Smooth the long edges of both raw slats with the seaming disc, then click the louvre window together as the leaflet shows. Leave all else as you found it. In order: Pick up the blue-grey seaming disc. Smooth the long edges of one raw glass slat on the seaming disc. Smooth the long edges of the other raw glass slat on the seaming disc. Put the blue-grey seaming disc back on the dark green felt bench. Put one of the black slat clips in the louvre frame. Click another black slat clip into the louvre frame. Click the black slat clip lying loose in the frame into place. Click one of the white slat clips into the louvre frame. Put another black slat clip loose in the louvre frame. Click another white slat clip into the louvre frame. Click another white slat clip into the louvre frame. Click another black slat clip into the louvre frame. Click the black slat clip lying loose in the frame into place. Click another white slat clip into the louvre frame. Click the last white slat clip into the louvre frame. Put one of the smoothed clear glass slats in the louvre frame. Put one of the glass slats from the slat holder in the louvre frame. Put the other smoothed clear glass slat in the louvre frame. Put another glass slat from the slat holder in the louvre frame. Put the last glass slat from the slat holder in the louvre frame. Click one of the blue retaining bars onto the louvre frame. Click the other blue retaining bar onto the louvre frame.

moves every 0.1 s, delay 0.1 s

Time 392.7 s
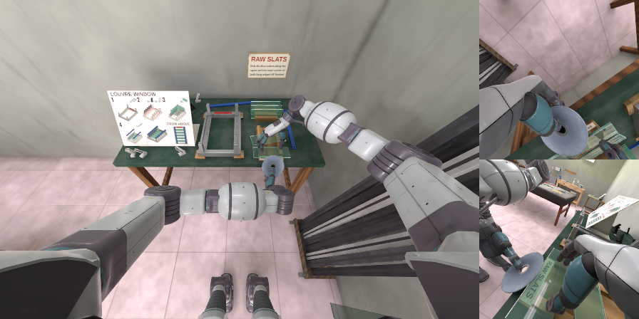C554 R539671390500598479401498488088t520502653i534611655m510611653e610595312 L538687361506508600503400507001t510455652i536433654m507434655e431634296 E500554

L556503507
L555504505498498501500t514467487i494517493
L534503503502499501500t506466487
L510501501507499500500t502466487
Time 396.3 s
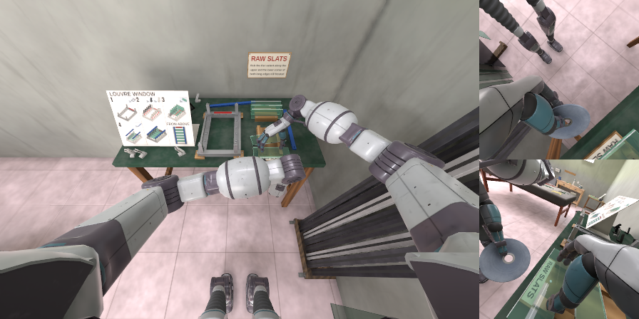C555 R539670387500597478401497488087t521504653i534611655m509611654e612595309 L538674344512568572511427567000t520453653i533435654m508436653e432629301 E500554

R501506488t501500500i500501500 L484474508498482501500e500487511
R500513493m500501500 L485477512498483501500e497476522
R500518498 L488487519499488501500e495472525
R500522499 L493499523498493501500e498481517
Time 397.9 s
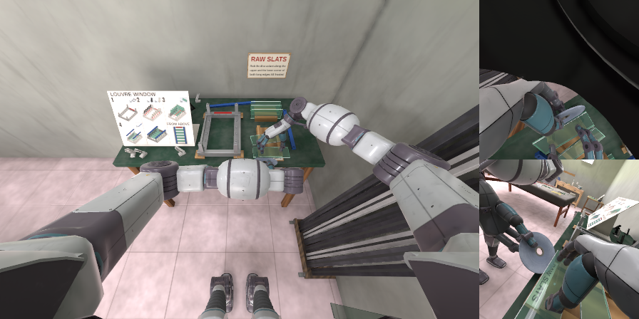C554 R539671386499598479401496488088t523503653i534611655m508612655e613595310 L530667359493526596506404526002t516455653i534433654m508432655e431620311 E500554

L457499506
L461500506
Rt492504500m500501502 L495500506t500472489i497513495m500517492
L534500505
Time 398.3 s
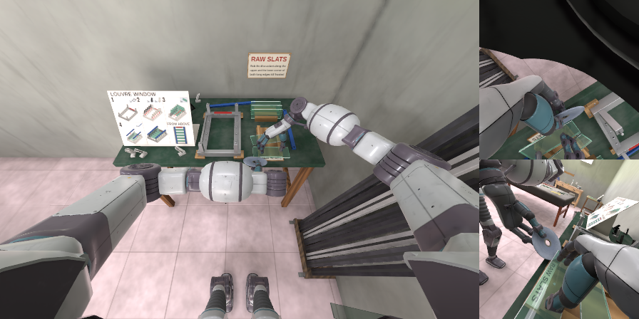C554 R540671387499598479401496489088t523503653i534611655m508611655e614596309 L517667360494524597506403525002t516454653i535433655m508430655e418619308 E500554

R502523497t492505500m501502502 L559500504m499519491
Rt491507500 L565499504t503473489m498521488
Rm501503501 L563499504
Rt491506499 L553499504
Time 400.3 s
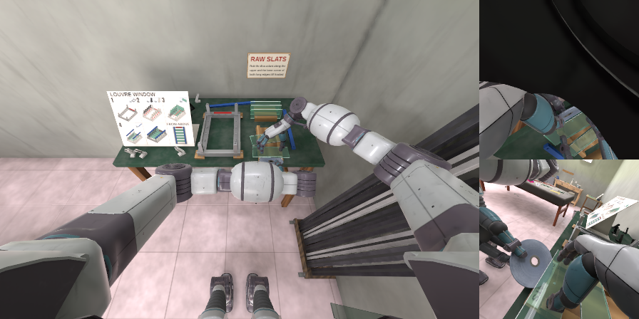C554 R539671387499598479401497490087t521505653i534611655m509613655e613595309 L535667360493523597507403523000t519453653i534433655m508434654e435622310 E500554

Rt491506500m500500502 L437501504
Rt491506500 L446501504
L486501504
L529501504
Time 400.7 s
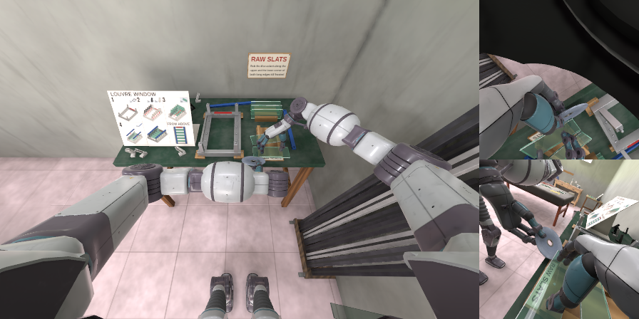C554 R539671387499598479401497490087t521504653i534611655m509612655e614595309 L516667360494523597507403523000t519453653i534434654m510433654e418620308 E500554

L557501503t503470487i497514494m497514493
Rt492508500 L564501503
L563500503
Rm500502501 L553500503m500512494
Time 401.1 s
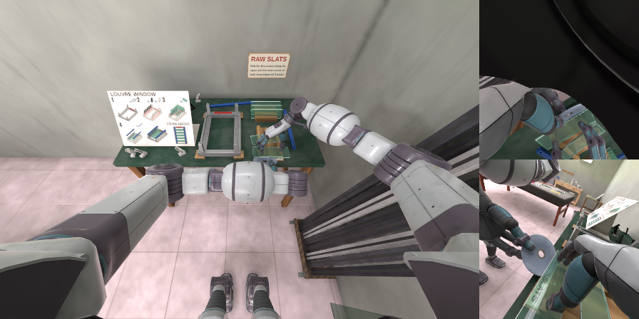C555 R539671387499598479401497490087t521505654i534611655m509612655e613595309 L537667360492523597507403523000t519453653i534433655m508434654e434622310 E500554

L513500503
L470501504
Rt492506499 L442501504
L435501505t500469487
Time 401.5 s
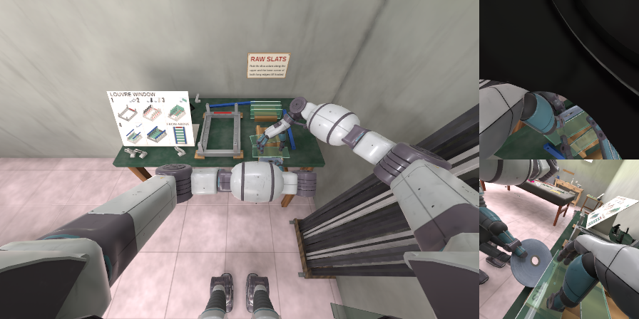C554 R539671387499598479401497489087t521506654i534611655m509613654e613595310 L535667360493523597507403524000t520453653i535433655m509434654e435622310 E500554

Rt493505499m500500501 L436501504
L446502504e447490497
L485502504
Rt493506500 L524501504
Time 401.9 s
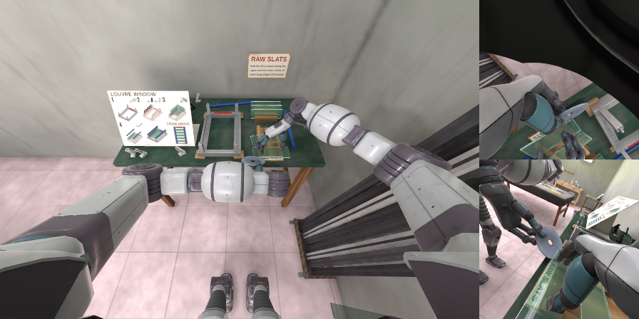C554 R540671387499598479401497490088t521504653i534611655m509612654e614595310 L517667360494523597507403523000t519453653i535434654m510433655e418619309 E500554

Rm500501502 L533501503t500470487i496513495
R503522497
L503501503
hold
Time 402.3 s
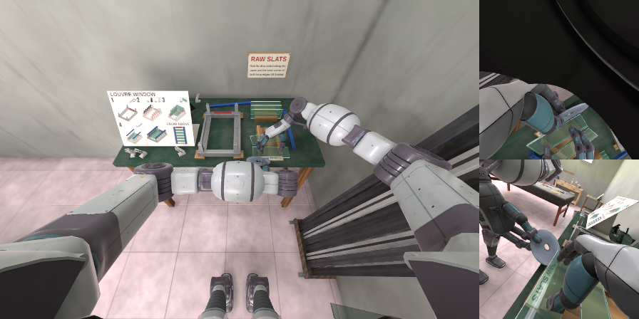C555 R539671386499598479401497489087t521505653i534611655m509613654e613595309 L525667360492523597507403523000t519452653i535433655m510433655e426621309 E500554

Rt494505500 L503501503
L523501503
L546501503
Rm499501502 L560501503
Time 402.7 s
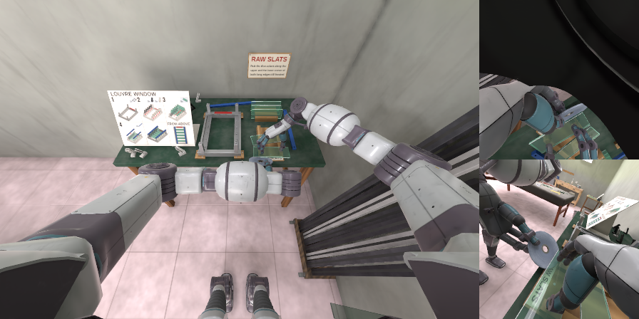C555 R540671386499598479401497489088t521504653i534611655m509612654e614595309 L531667360492523597507403523000t519452653i534433655m510433655e430621310 E500554

L554501503
Rt494507501 L514501503t499470487
L469501503
Rm500499502 L441501504
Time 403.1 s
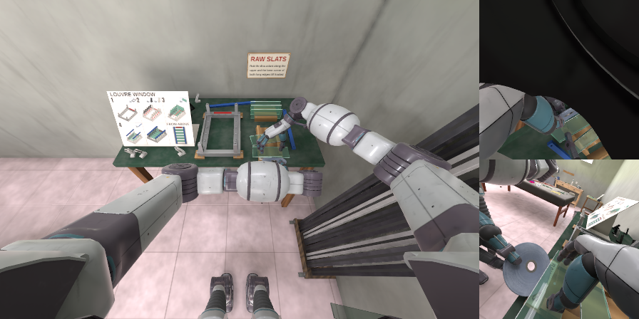C554 R539671387499598479401497489086t521506653i534611655m509614655e612595310 L543667360492523597507403523000t519452653i534433655m509433655e446622310 E500554

Rt494504500 L435501504
L437502504
Rt495505500 L446502504
L485502504t498470486i497513494m498512494
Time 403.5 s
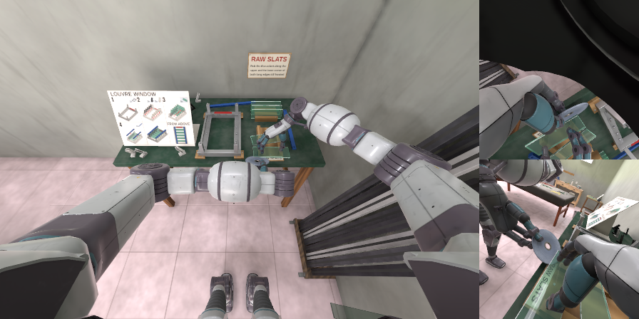C554 R539671386499598479401497489087t521504654i534611655m509612655e614595309 L518667360494523597507403523000t519452653i534433655m509433655e418620308 E500554

Rm500500501 L528501503
Rt495506499 L556501503
Rm500502501 L563501503
L562501503
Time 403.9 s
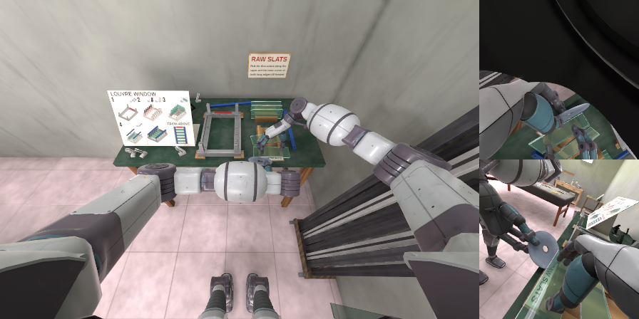C555 R539671386499598479401497489087t521504653i534611655m509612654e613595309 L534667360492523597507403523000t518452653i535432655m508432655e435622310 E500554

Rt495506500 L552501502
L512500502
L469501503
L442501504
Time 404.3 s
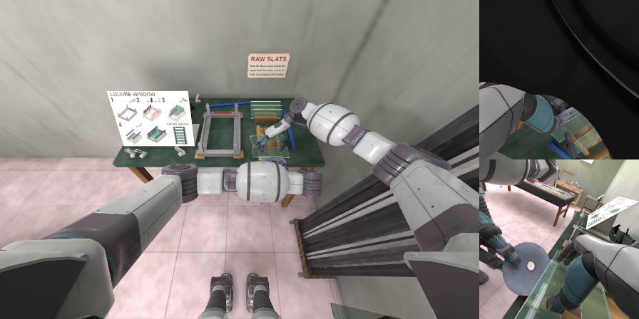C555 R539671387499598479401497489087t521505653i534611655m509613654e613595309 L543667360492523597507403523000t518452653i535432655m508433655e446622310 E500554

L436502504
Rt495505501m500499502 L437502503t499472487m500512495
L446502503
L485501503
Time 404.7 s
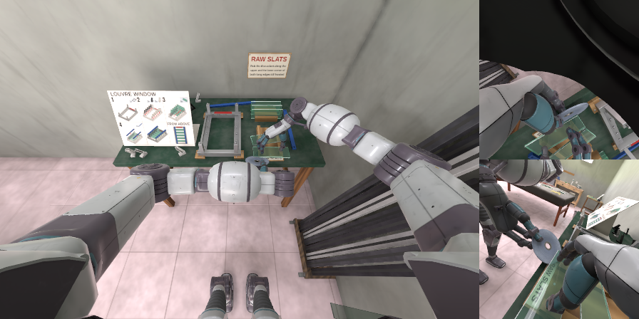C555 R539671387499598479401497489087t521504653i534611655m509612654e614595309 L518667360493523597506403523000t517451652i535433654m509432655e418620308 E500554

L528502503i497513495m498514494
L556502503
L565501502t503473488i496510496m497519490
L564499502
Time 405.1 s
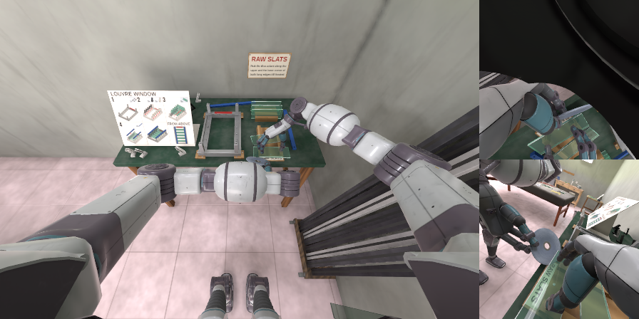C555 R539671386499598479401497489087t521504654i534611655m509611655e613595309 L534667360492523597507403523000t514451652i535432655m508431657e435622310 E500554

L559500503501502500500i496514495m499516492
L551501502501506496500t504473488i497516493m500514493
L544501502500510492500
L539501502500512490500
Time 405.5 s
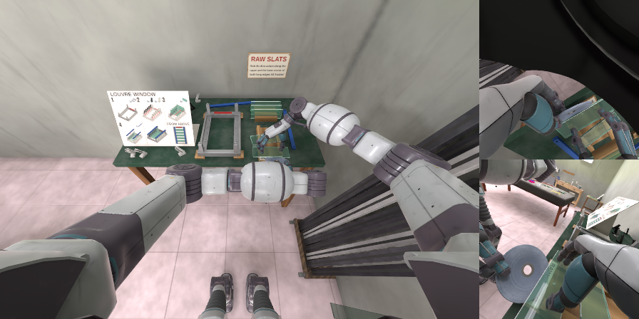C555 R539671387499598479401497489087t521505654i534611655m509612655e613595310 L556667360498523597503403523000t513451652i535432655m507431656e452622310 E500554

L532500503501512491500i496513495
Rm499500501 L501501503501509494500
Rt495506500 L464501504t505472488
L441502506
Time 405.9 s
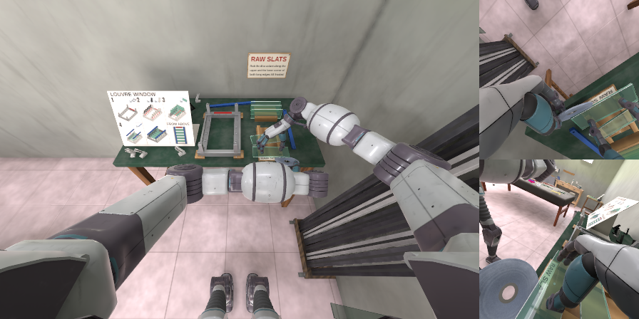C554 R539671387499598479401497489087t521505654i534611655m509613655e613595310 L561667360510523597496403524000t513451652i535432655m507431656e451622310 E500554

L435503507t506473489i496514495
Rt496504500 L436503507
Rm500500501 L446502505e445491498
Rm500500501 L486502503t506473489i497515494e485495501
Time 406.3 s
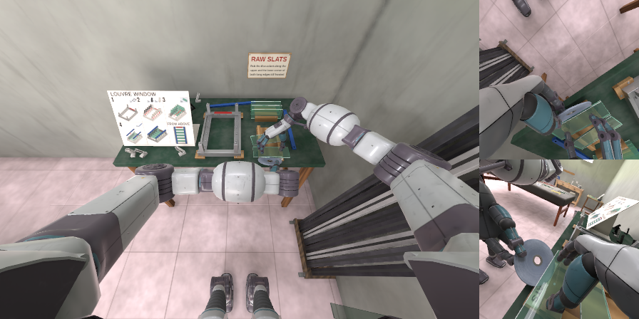C555 R539671386499598479401497489087t521504653i534611655m509612654e614595309 L535667360512523597496403523000t514451652i534432655m507431656e422620309 E500554

Rt496505500 L529502503
L557501502
Rt496507500 L563501502
Rm500501502 L561501503
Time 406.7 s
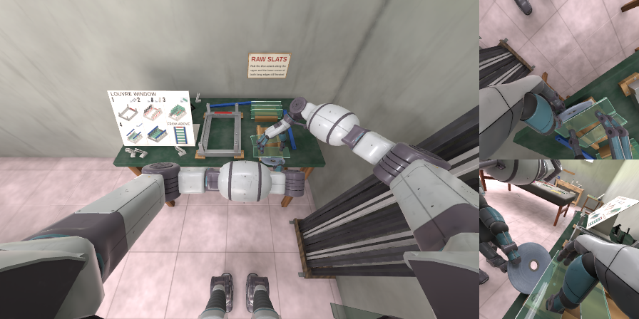C555 R539671387500598479401497489087t521504653i534611655m509612654e613595310 L551667360511523597496403523000t515451652i536432655m507431656e438621310 E500554

Rt496506500 L552500503
L513500503t506472488i496513494
Rm500500502 L471500503
L442502504
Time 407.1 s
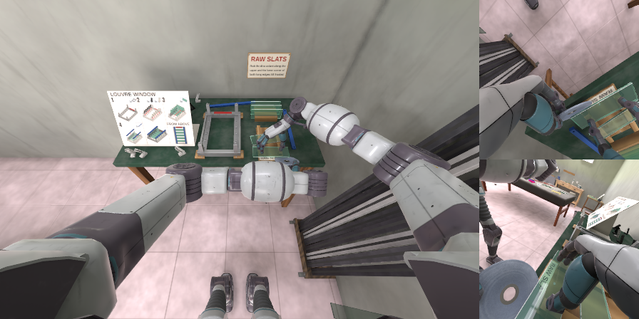C555 R539671387499598479401497489087t521506653i534611655m509614654e612595310 L558667360511523597496403524000t515451652i536433655m507432655e445622311 E500554

L435502505
Rt497504500m500498502 L435503506
L445503506
L485502505
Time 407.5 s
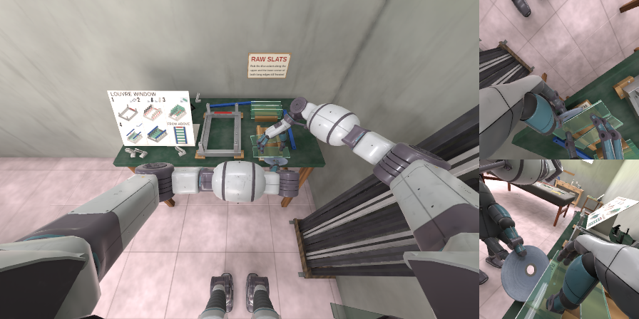C555 R539671387499598479401496489088t521504653i534611655m509612654e614596310 L535667360512523597496403523000t516452652i536433654m507432655e422620309 E500554

Rt497506501 L528502504
Rt497506501 L555501504
L562501505
Rt497507501 L561501505
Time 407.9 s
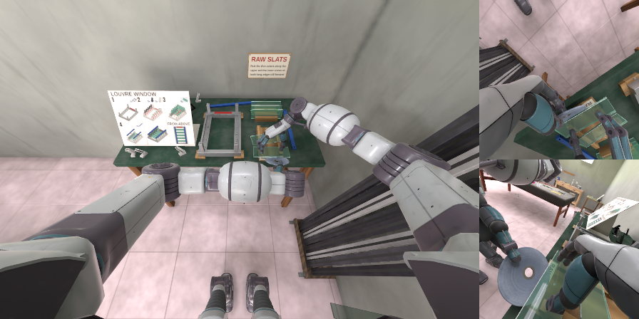C554 R539671387499598479401496489088t521504653i534611655m509611655e613595310 L551667360511522597496403523000t517451652i536433654m507432655e438621310 E500554

Rt498507501 L552501503
Rm499501501 L513501503
L469502503
L441503504
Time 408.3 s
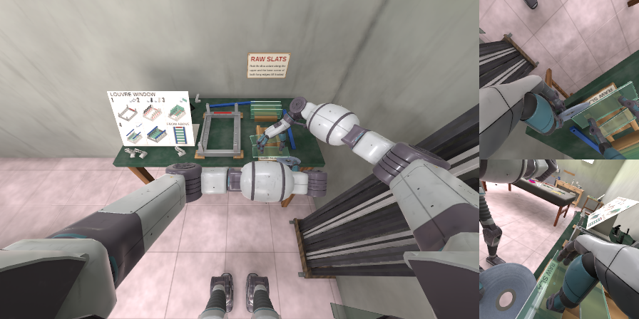C554 R539671387499598479401497488087t521505654i534611655m509613655e612595310 L560667361511523597497403523000t517451652i536433654m507432655e449622310 E500554

Rm499499501 L440502503
Rt498505500 L461502503
Rt499506500 L484502503
hold
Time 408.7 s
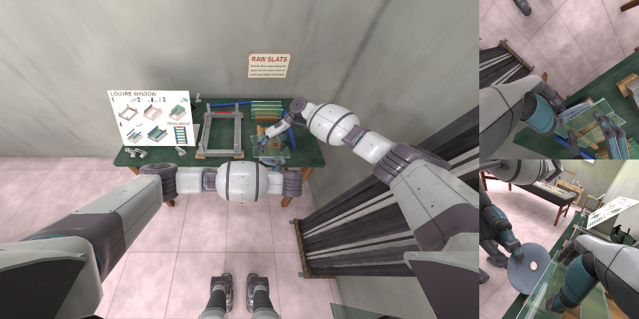C555 R540671387500598479401497488088t520503653i534611655m509611654e614595310 L543667360512523597496403523000t517451652i536433654m507432655e430621310 E500554

Rm499501502
L495501503
L475501503
L462501503
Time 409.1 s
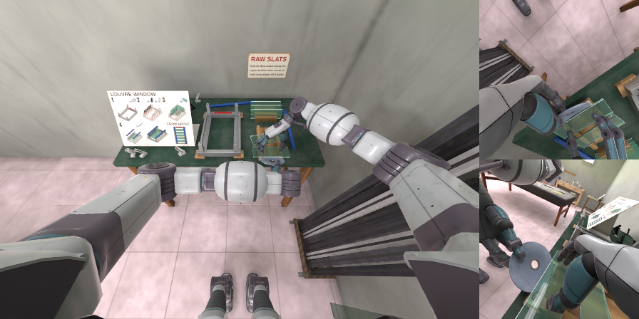C555 R539671387499598479401497488087t521504653i534611655m509612654e613595310 L541667360512523597496403523000t517451652i536433654m507432655e429621310 E500554

L487502503
Rt499505501 L529502503
Rt500506501 L558502503
Rt500508501 L564501503
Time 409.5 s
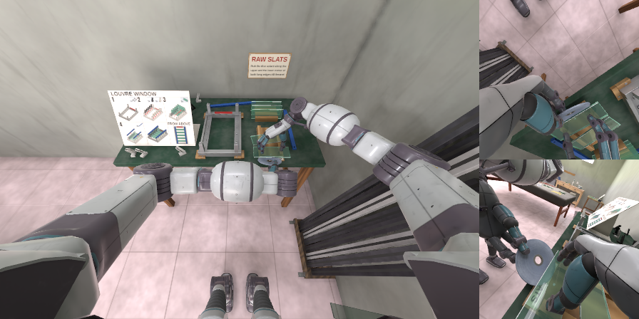C555 R540671387499598479401497488088t521502653i534611655m509610654e614596310 L542667360512523597496403523000t517451652i536433654m507432655e427621309 E500554

L562501502
L551501502
L512501502
Rm498500501 L469501502
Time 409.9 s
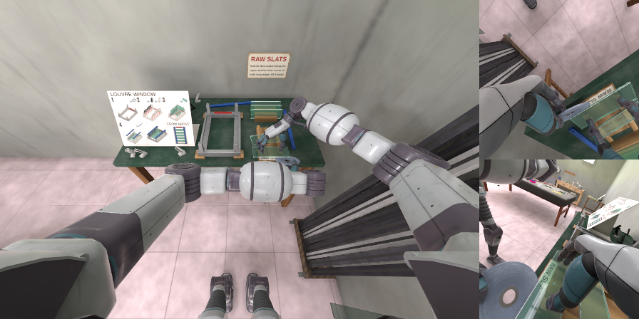C555 R539671387499598479401497488087t521505653i534611655m509612655e613595310 L564667361511522597496403523000t517451652i536433654m507432655e449622310 E500554

L441503504
Rt500505500 L436502505t503472488m501512495
Rt501505500m499499501 L437502505
L446502504
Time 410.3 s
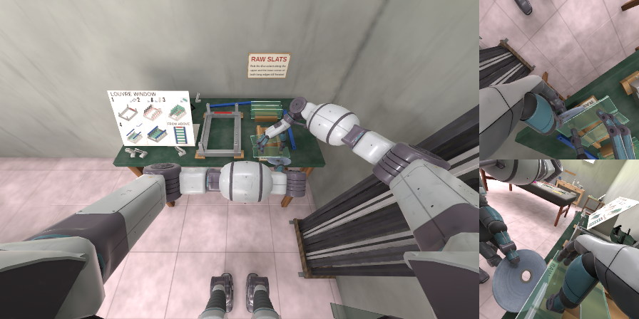C555 R540671387499598479401497488088t521504653i534611655m509612654e613595310 L540667360512523597496403523000t517451652i536433654m509432655e427621309 E500554

L485502504i495513495m499514494
Rm499500502 L528502504
L556501504
L563501504i497514494m498515492
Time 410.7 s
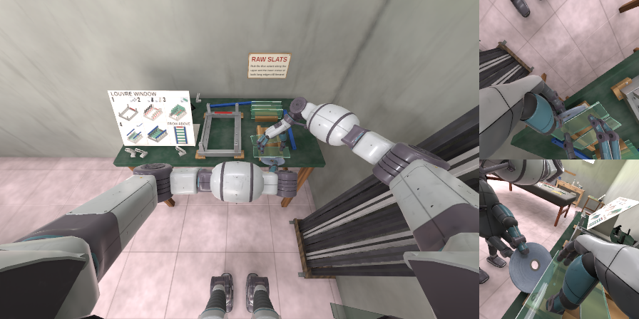C554 R540671387499598479401497488088t521503653i534611655m509611654e613595310 L545667360512522597496403523000t517451652i534433654m510432656e432621310 E500554

L562501503
L552501503
Rt501506502 L513500503i496513495m497516492
L469501503
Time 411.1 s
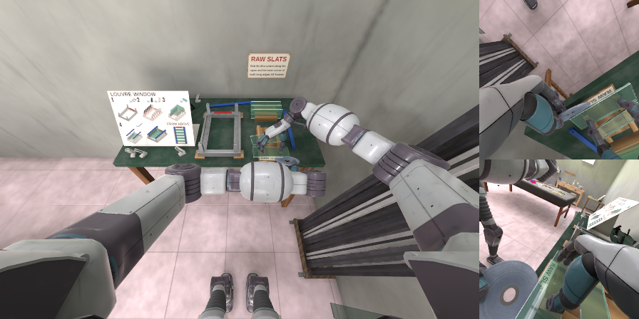C555 R539671387499598479401496488087t521505653i534611655m509612655e612595310 L563667360510523597496403523000t517452652i535433654m509432655e450622310 E500554

L441502504
L435502505m500513494
L437502505
Rt501506500 L448502503
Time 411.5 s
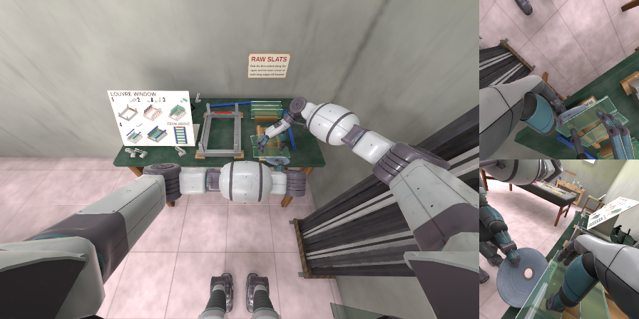C555 R540671387500598479401497488087t521504654i534611655m509611655e614595310 L543667360512523597496403523000t517452652i535433654m508432655e433621310 E500554

Rm499501501 L486502504
L528502504
L556501504t504472488m498514493
Rt502507500m500502502 L563501504
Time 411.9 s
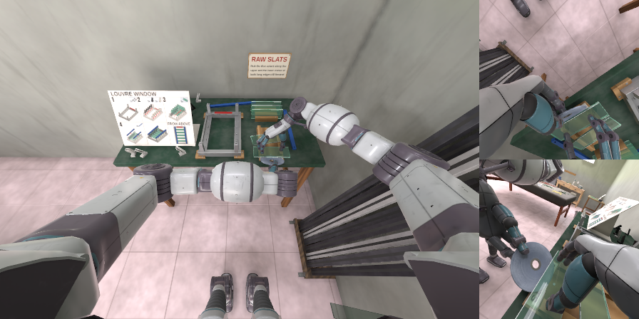C555 R540671387500598479401497488088t521503653i534611655m509611654e614595310 L545667360512522597496403523000t517452652i535433654m509432655e432622310 E500554

Rt502507500 L562501503
L552501502
L512501502
L469502502e467498504
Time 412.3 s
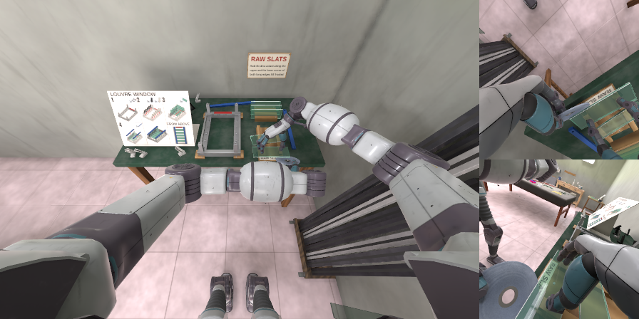C555 R539671387499598479401497488087t521505653i534611655m510613655e612595310 L563667360511523597496403523000t517452652i535433654m508432655e450622310 E500554

L441502504
Rm499499501 L436501504
Rt501505501 L437502505
L446502504
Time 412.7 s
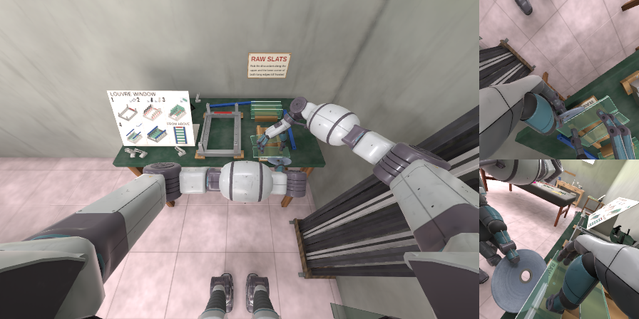C555 R540671387499598479401497488088t521504653i534611655m509612654e613595310 L540667360512523597496403523000t517452652i535433654m508433654e427620310 E500554

Rm498500502 L484502504
L528501504m499513495
L556502504
L563502504
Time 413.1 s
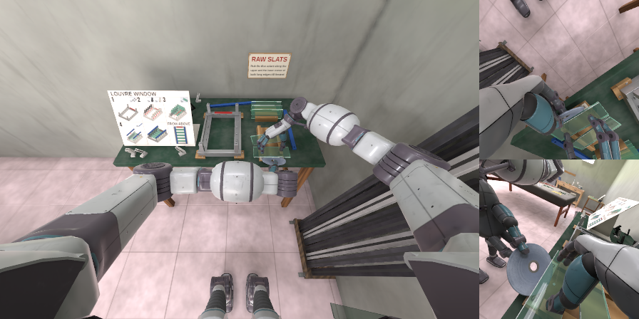C554 R540671387499598479401496488088t521503653i534611655m509611654e614596310 L545667360512522597496403523000t517452652i535433654m508432656e432621310 E500554

Rt502508502m499502502 L561502504
L555501503500500500500
Rt502506501 L530500502494501500500
Rm499501501 L503500502488502501500
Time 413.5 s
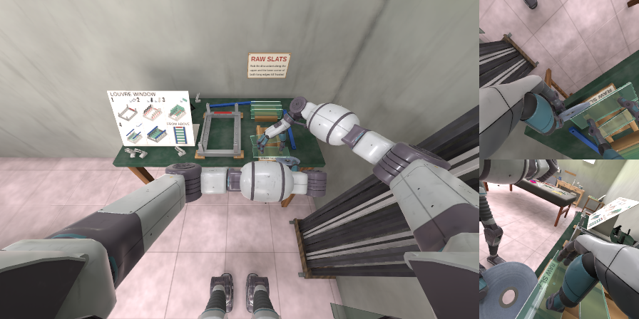C555 R539671387499598480401497487087t521505654i534611655m509612655e613595310 L565667360511525596496403526000t517452652i535433654m508433656e453621310 E500554

L486500504485502501500
L484500504484501501500
L484501504484501501500
L484501504483501501500
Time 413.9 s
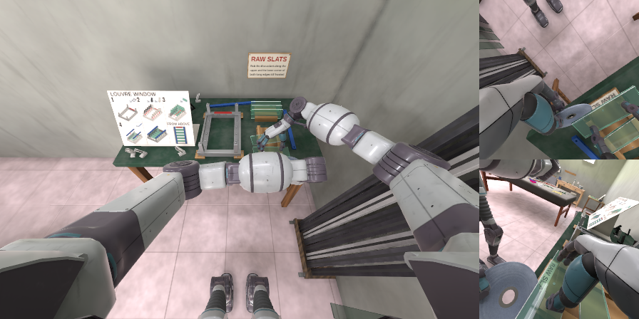C555 R539671387500598480401497487087t521504654i534611655m509612654e613595310 L561667360513545588498411546000t517451652i535434654m508433656e448620312 E500554

L484502504483501502500
L486501501484501502500
L490498486490500501500t502474489m500514493
Rt502505500m500501501 L495494469
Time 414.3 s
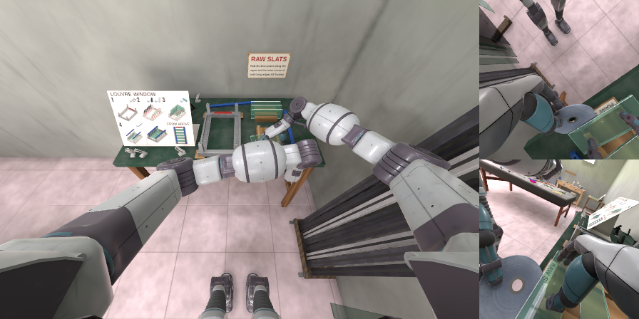C555 R539671387500598479401497487087t521504654i534611655m509612654e613595310 L556667359513561578499421562000t517450652i535434654m508432656e445618313 E500554

L498494460499501501500
L495498465499502502500i496511495m498516491
Rm499501502 L486516482498506504500
L477533499498511506500
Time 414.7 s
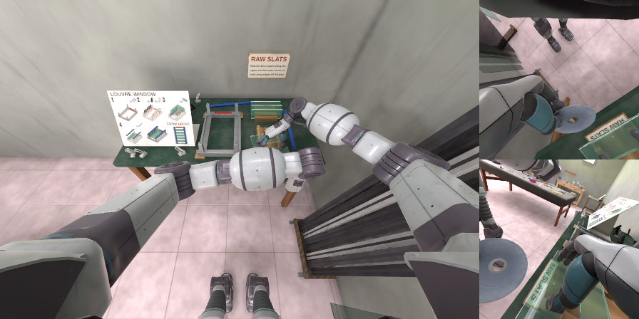C554 R539671387500598480401497488087t521504653i534611655m509612654e613595310 L553666344515563576503423563000t516450652i534434654m506432656e441621311 E500554

L471544509497513507500i497513495m501513493
L472542510497513507500
L482527507498509504500
Rt502506501 L494511504t504475490i497512495m500516492
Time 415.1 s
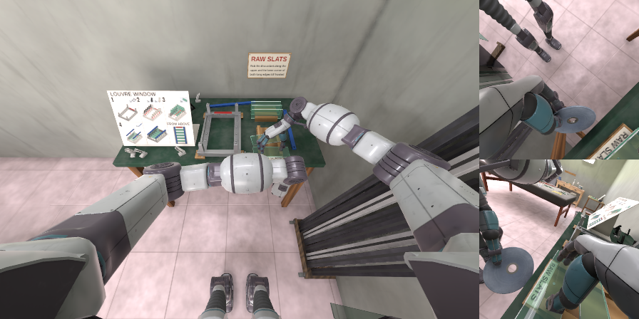C555 R539671386499598479401497488087t521504653i534611655m509612654e613595310 L544681346521567572520425564000t516450651i534435654m508431656e434621310 E500554

hold
hold
Li497511495m499517490
hold
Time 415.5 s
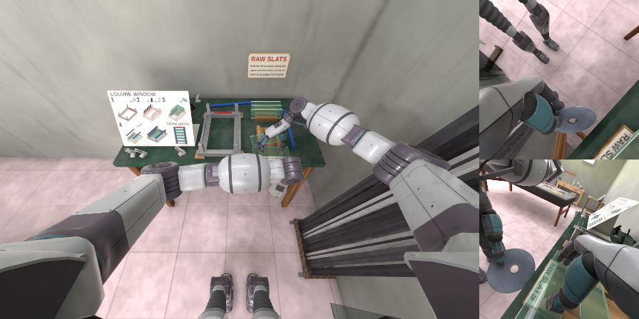C555 R539671387499598479401497488087t522504653i534611655m509612654e613595310 L543682346522567571520426563000t516450652i534435654m508431656e432621310 E500554

L498492500500498498500
L495475496502495494500
L492463499504494491500
L492463508504494490500e480498498
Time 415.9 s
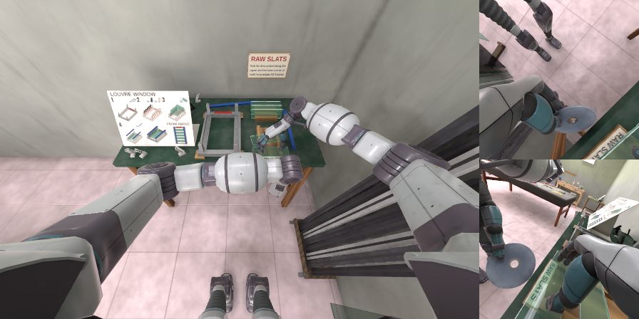C555 R539671387499598479401497487087t522504653i534611655m509612654e613595310 L541672345523563574512423562000t516450652i534435654m508431656e427620310 E500554

L494479515503495493500
L498501515501497496500
Rm498501502 L500513511
L501510507
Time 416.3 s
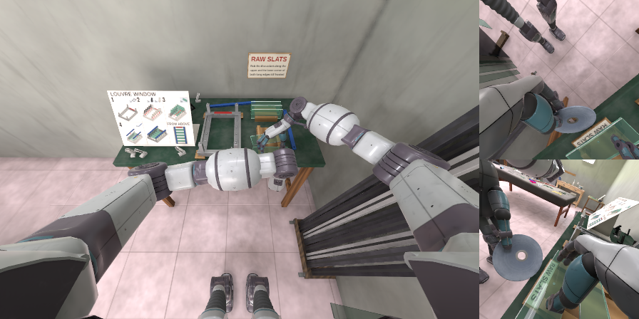C555 R539671387499598479401497488087t521504653i534611655m509612654e613595310 L540669350523560577503420561000t516450652i534435654m508431656e423620309 E500554

hold
L500502502
Rt502506501m499501501
hold
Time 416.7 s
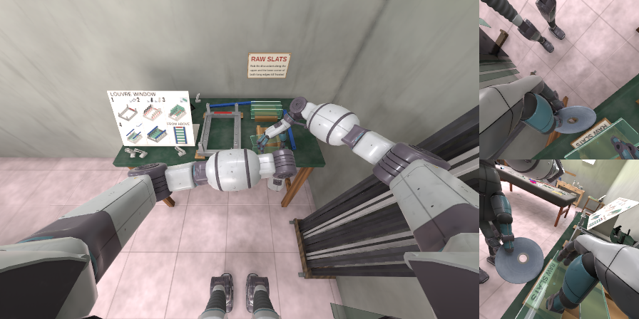C555 R539671387499598479401496487087t521504653i534611655m509612655e613595310 L540669350524559577503420560000t516450652i534435654m508431656e423620309 E500554

L500502503t503478491i498509496m499516491
L500502508t502485494i498507497m499513493
L498501513t501489496i498505498m500511494
L492502513t502492498i498504499m500509496
L485503510t503494499m500508496
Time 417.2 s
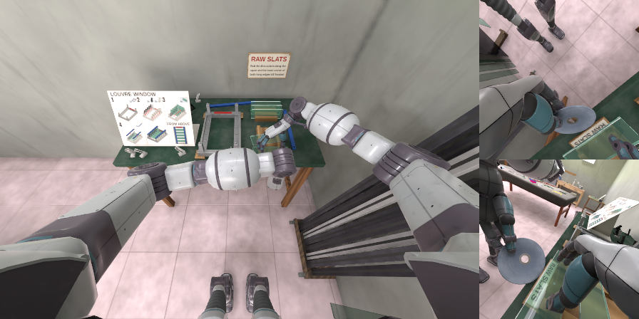C554 R539671387500598480401497487087t521504653i534611655m509612654e613595310 L539669352524559577503420560000t516450652i534434654m509431655e422620309 E500554

L482506510t504495499
L482505509i499504499m500505498
L482505508t503494499i499503499
L482504508m500504499
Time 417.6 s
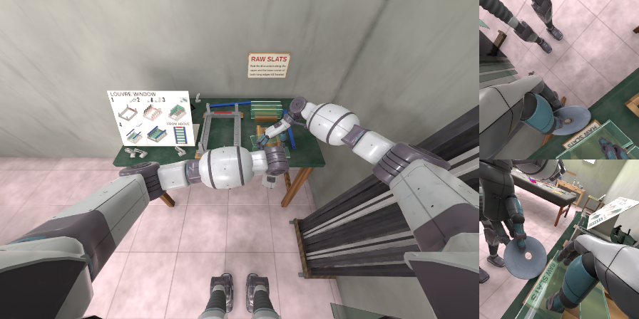C555 R539671387500598480401497487087t521504653i534611655m509612654e613595310 L533670354524559577503420560000t517453653i533434655m509433654e417619308 E500554

L482504507t501495498i500502499
L483504507m500503498
L489504506
Rm500501502 L496504505t501494499
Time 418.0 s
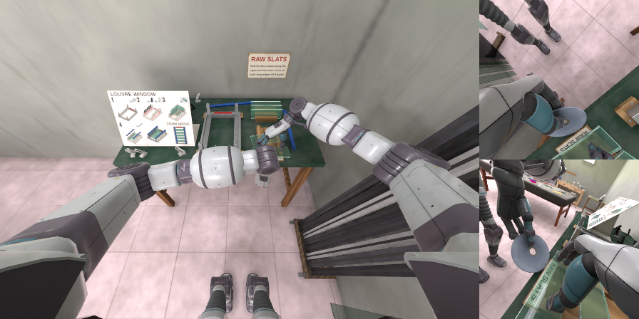C554 R539671387500598480401497487087t521504653i534611655m509612654e613595310 L526670355524559577503420560000t518453653i534434654m509433655e410618307 E500554

Lm499503499
L500503504
Lt501492498i499503499
Lt501485495i498506498m500507498
